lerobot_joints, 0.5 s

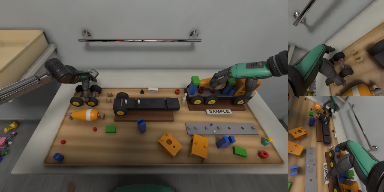R joints 54 87 -50 112 109 -57 -39, 445 -305 941, 1 0 -100, 55 83 1, 96, tips 15 -12 123, 21 106 124, 4 106 125, -13 107 122, -28 104 102. L joints 57 58 -63 101 44 -59 46, 564 258 829, -1 0 -100, -100 1 1, 96, tips 15 19 119, 21 -110 123, 4 -114 121, -12 -114 117, -28 -110 98. Torso joints 244. Base. Head 0 43. Camera 136 0 1291, 64 0 -77, 0 -100 0
{"right_j1.pos": 54.2, "right_j2.pos": 86.7, "right_j3.pos": -50.2, "right_j4.pos": 112.1, "right_j5.pos": 109.0, "right_j6.pos": -56.8, "right_j7.pos": -39.1, "right_grip.pos": 100, "right_thumb_x.pos": 15.0, "right_thumb_y.pos": -12.0, "right_thumb_z.pos": 123.1, "right_index_x.pos": 21.1, "right_index_y.pos": 105.7, "right_index_z.pos": 124.2, "right_middle_x.pos": 4.0, "right_middle_y.pos": 106.3, "right_middle_z.pos": 125.3, "right_ring_x.pos": -12.5, "right_ring_y.pos": 106.7, "right_ring_z.pos": 121.6, "right_little_x.pos": -28.1, "right_little_y.pos": 104.4, "right_little_z.pos": 102.2, "left_j1.pos": 57.3, "left_j2.pos": 58.2, "left_j3.pos": -63.0, "left_j4.pos": 100.9, "left_j5.pos": 43.6, "left_j6.pos": -58.6, "left_j7.pos": 46.0, "left_grip.pos": 100, "left_thumb_x.pos": 15.0, "left_thumb_y.pos": 19.5, "left_thumb_z.pos": 119.3, "left_index_x.pos": 20.8, "left_index_y.pos": -109.6, "left_index_z.pos": 122.6, "left_middle_x.pos": 3.7, "left_middle_y.pos": -114.2, "left_middle_z.pos": 121.0, "left_ring_x.pos": -12.4, "left_ring_y.pos": -114.3, "left_ring_z.pos": 117.5, "left_little_x.pos": -27.7, "left_little_y.pos": -110.2, "left_little_z.pos": 98.1, "t1.pos": 243.9, "forward.pos": 0.0, "left.pos": 0.0, "turn_left.pos": 0.0, "pan.pos": 0.0, "tilt.pos": 43.0}

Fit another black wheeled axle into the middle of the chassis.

{"right_j1.pos": 54.2, "right_j2.pos": 86.7, "right_j3.pos": -50.2, "right_j4.pos": 112.1, "right_j5.pos": 109.0, "right_j6.pos": -56.8, "right_j7.pos": -39.1, "right_grip.pos": 100, "right_thumb_x.pos": 14.9, "right_thumb_y.pos": -12.0, "right_thumb_z.pos": 123.1, "right_index_x.pos": 21.1, "right_index_y.pos": 105.6, "right_index_z.pos": 124.3, "right_middle_x.pos": 3.9, "right_middle_y.pos": 106.3, "right_middle_z.pos": 125.3, "right_ring_x.pos": -12.6, "right_ring_y.pos": 106.7, "right_ring_z.pos": 121.6, "right_little_x.pos": -28.2, "right_little_y.pos": 104.3, "right_little_z.pos": 102.2, "left_j1.pos": 55.4, "left_j2.pos": 57.3, "left_j3.pos": -63.6, "left_j4.pos": 99.5, "left_j5.pos": 40.7, "left_j6.pos": -56.5, "left_j7.pos": 47.7, "left_grip.pos": 100, "left_thumb_x.pos": 15.0, "left_thumb_y.pos": 10.5, "left_thumb_z.pos": 123.3, "left_index_x.pos": 21.5, "left_index_y.pos": -101.7, "left_index_z.pos": 125.5, "left_middle_x.pos": 3.7, "left_middle_y.pos": -106.2, "left_middle_z.pos": 125.0, "left_ring_x.pos": -12.5, "left_ring_y.pos": -106.3, "left_ring_z.pos": 121.5, "left_little_x.pos": -27.7, "left_little_y.pos": -101.3, "left_little_z.pos": 104.1, "t1.pos": 243.9, "forward.pos": 0.0, "left.pos": 0.1, "turn_left.pos": 0.0, "pan.pos": 0.1, "tilt.pos": 43.0}
